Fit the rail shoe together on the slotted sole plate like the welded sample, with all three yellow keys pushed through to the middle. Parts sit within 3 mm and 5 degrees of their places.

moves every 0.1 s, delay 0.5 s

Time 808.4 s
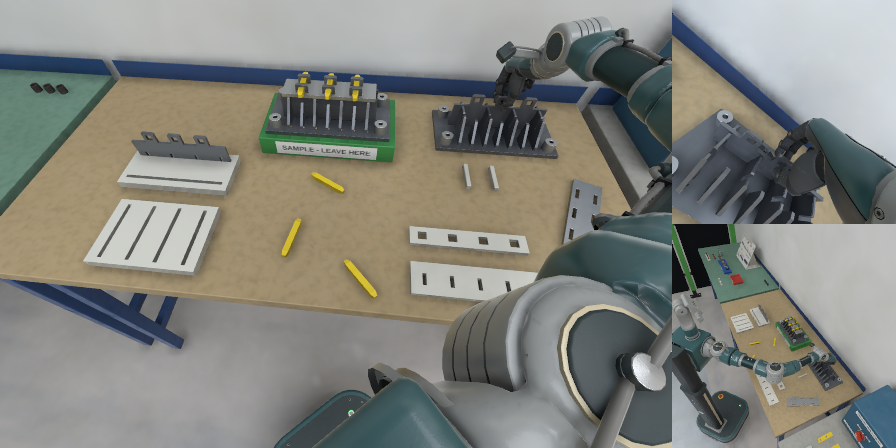C556 R597612416501600504504496600014t514532624i524561625m506561625r490539564l479539559e600553308 E465556

R444484490500500501500
R443484490
R443484490
R442484490500501500500
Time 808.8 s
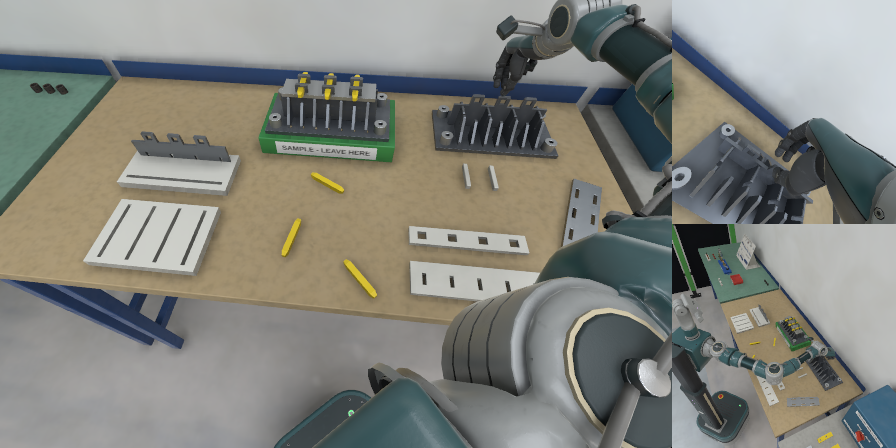C556 R588601415501600504504496600014t514532624i524561625m506561625r490540566l479539559e601553306 E465556

R442484491
R442485491
R442485490
R442487489501500501500e480491520
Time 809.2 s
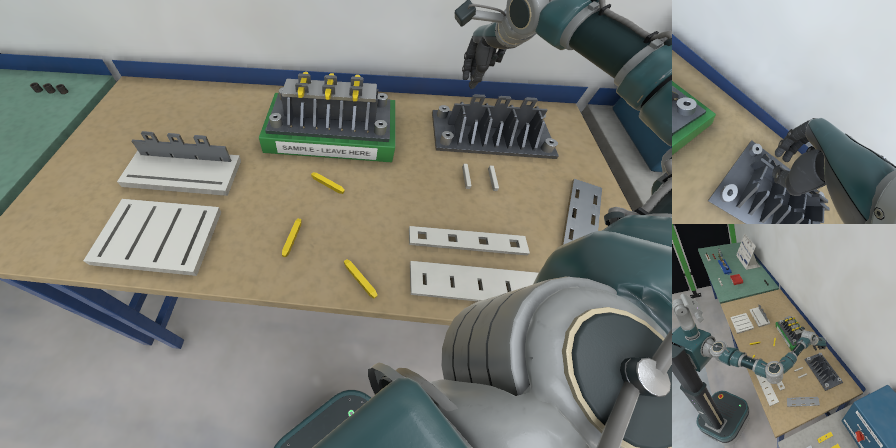C556 R566595411500600504504496600014t514532624i524561625m506561625r490540566l479539559e600552309 E465556

R442488489e478489521
R442490490e474487523
R441492490500501500500
R441494490
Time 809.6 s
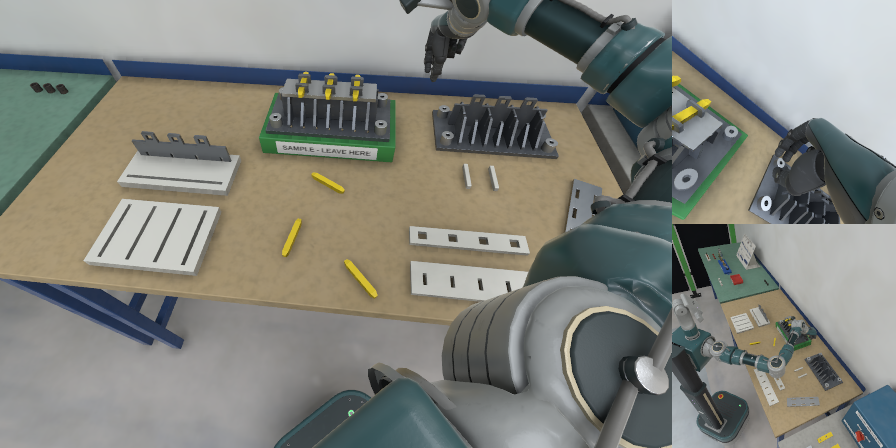C556 R544589408501600505506495600014t514532624i524561625m506561625r490540566l479539559e594550316 E465556

R441496489
R441498489i500501500
R441500489500501500500
R441502489m500501500e456491520
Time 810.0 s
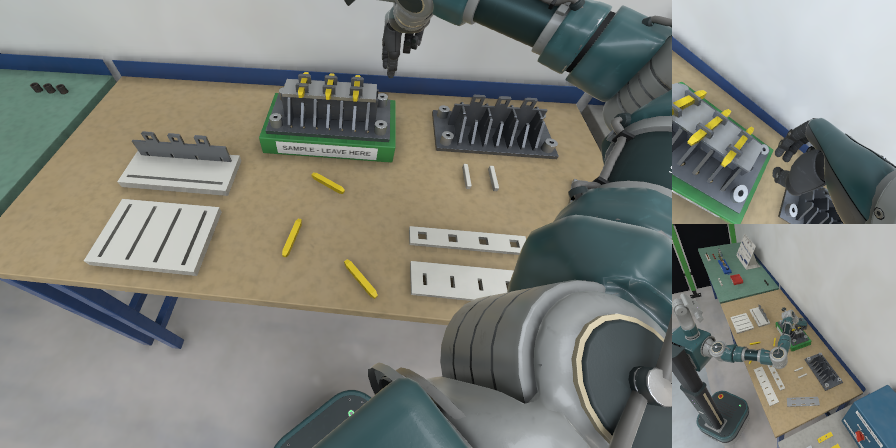C556 R520584404501600506506494600014t514532624i524561625m506561625r490540566l479539559e584545325 E465556

R441505489
R442506489501500501500t501499500i500501500m500501500
R442509489
R443510489500501500500m500501500e449500511
